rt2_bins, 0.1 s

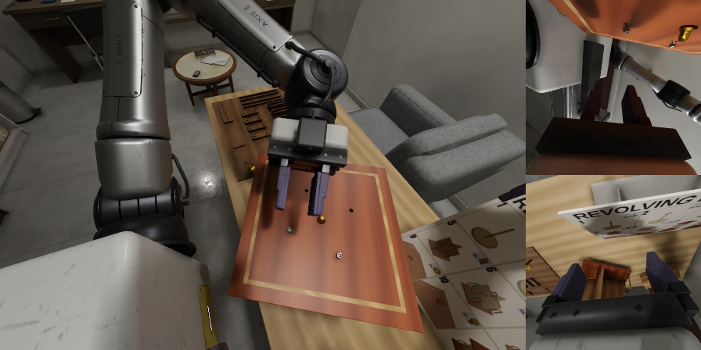R 627 5 300, 0 0 -100, 0 -100 0, 94. L 255 139 360, -47 -83 -31, 87 -49 0, 32. Base. Head 71 58. Camera 182 65 575, 17 50 -85, 95 -33 0

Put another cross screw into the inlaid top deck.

0 128 128 128 128 128 128 0 128 128 129 128 128 128 168 128 128 128 128 128
